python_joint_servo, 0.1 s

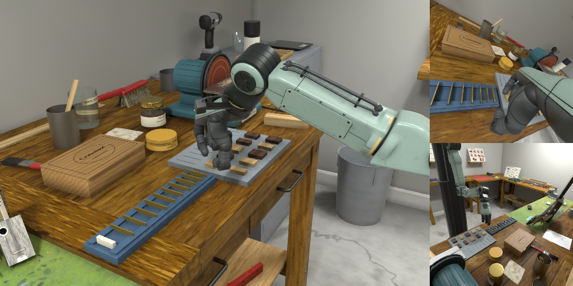R joints -7 5 107 -21 -79 36, 605 9 65, 4 2 -100, 86 -51 2, 24, tips 22 26 128, 22 87 131, 7 53 89, -13 48 80. Torso joints 770. Base. Camera 151 649 463, 52 -75 -41, -83 -56 -2
arm.servo_j([-0.122, 0.084, 1.863, -0.367, -1.382, 0.635])
arm.gripper.move(0.024)
arm.move_thumb(0.022, 0.026, 0.128)
arm.move_index(0.022, 0.087, 0.131)
arm.move_middle(0.007, 0.053, 0.089)
arm.move_ring(-0.013, 0.048, 0.080)
torso.move(0.770)
base.move(0.000, 0.000, 0.000)

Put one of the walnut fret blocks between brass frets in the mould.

arm.servo_j([0.000, 0.064, 1.887, -0.219, -1.319, 0.382])
arm.move_ring(-0.013, 0.049, 0.079)
